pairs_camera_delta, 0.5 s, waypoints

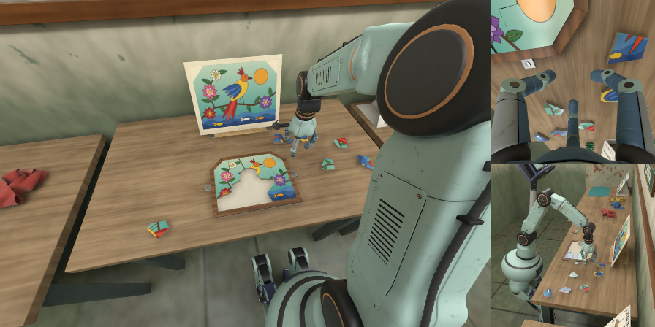R 199 -66 662, 7 59 80, 45 -74 50, 62, tips 0 -39 147, 34 20 147, -34 20 147. Base. Head -10 55. Camera 561, 0 -57 -82

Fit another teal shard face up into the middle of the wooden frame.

position x=+50 y=-69 z=+72 rotation rx=+1.4 ry=+4.1 rz=+11.7 grip=-1 thumb thumb_x=+0 thumb_y=+0 thumb_z=+0 index index_x=+0 index_y=+0 index_z=+0 middle middle_x=+0 middle_y=+0 middle_z=+0 | base forward=+0 left=+0 turn_left=+0.0 | head pan=+0.1 tilt=+0.0
